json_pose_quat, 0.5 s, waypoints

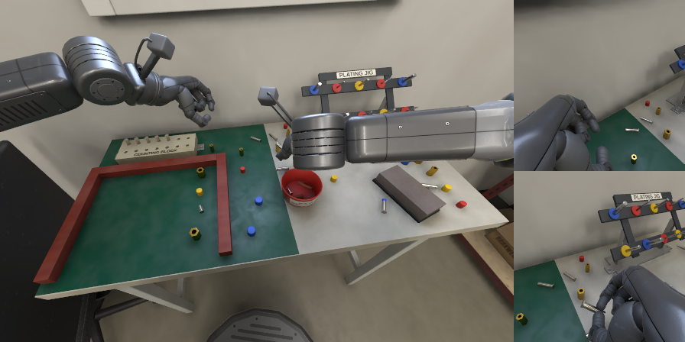R 520 -9 58, 26 42 -87, 84 -54 0, 0, tips 18 37 106, 19 54 108, 7 45 63, -10 42 56, -22 41 51. L 551 171 129, 8 -51 -86, -100 -4 -8, 11, tips 18 -28 106, 18 -65 108, 7 -44 74, -10 -40 66, -22 -39 59. Base. Camera 160 11 406, 64 9 -76, 12 -99 -2
{"right": {"position": [0.520, -0.009, 0.058], "rotation": [0.124, -0.849, -0.464, -0.222], "gripper": 0.000, "thumb": [0.018, 0.037, 0.106], "index": [0.019, 0.054, 0.108], "middle": [0.007, 0.045, 0.063], "ring": [-0.010, 0.042, 0.056], "little": [-0.022, 0.041, 0.051]}, "left": {"position": [0.551, 0.171, 0.129], "rotation": [0.156, 0.687, -0.676, 0.216], "gripper": 0.011, "thumb": [0.018, -0.028, 0.106], "index": [0.018, -0.065, 0.108], "middle": [0.007, -0.044, 0.074], "ring": [-0.010, -0.040, 0.066], "little": [-0.022, -0.039, 0.059]}, "base": [0.000, 0.000, 0.000]}

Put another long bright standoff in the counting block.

{"right": {"position": [0.538, 0.057, 0.100], "rotation": [0.285, -0.657, -0.631, -0.297], "thumb": [0.018, 0.042, 0.104], "index": [0.020, 0.048, 0.105], "ring": [-0.010, 0.043, 0.056], "little": [-0.021, 0.041, 0.051]}, "left": {"position": [0.542, 0.089, 0.139], "rotation": [0.229, 0.668, -0.649, 0.283], "little": [-0.021, -0.039, 0.059]}}
